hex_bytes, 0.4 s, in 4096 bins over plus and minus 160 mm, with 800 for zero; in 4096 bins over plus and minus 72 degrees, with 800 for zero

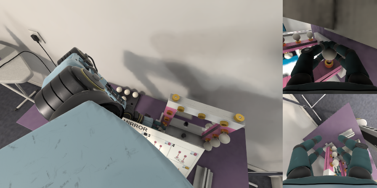R 484 421 -24, 0 100 0, -84 0 -54, 39, tips 18 -27 131, 19 28 131, -19 27 131, -19 -27 131. L 103 669 198, 79 54 -27, -51 84 20, 0, tips 19 3 130, 19 -8 130, -19 -21 130, -19 19 131. Base. Head 52 56. Camera 1479, 0 83 56, 100 0 0

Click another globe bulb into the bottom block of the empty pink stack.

8047FF801800800800A7580080080080080080080080080080080080080A7F780F800800800FFF80081380D8007E18188007E180C80081F813800800800800800
